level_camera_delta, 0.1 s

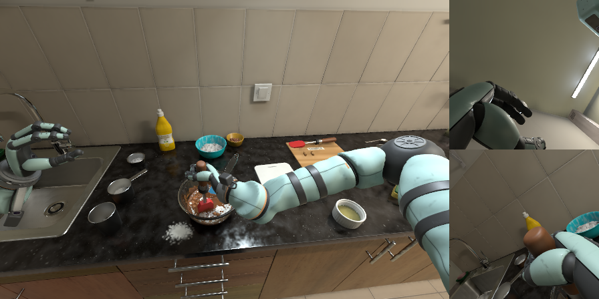R -108 335 337, -99 16 -1, 0 4 100, 0, tips 10 54 91, 18 36 61, 4 31 58. L -289 190 273, 95 -5 31, 0 99 15, 30, tips 13 -18 104, 18 -61 106, 3 -60 105. Base. Head -6 33. Camera 564, 0 59 81, 100 -1 0

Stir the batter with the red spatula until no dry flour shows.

R529497487499500496500t504524479i499497494m500500498 L500500500500500500499t500500500i499500500m500499500 B500500500 E500500
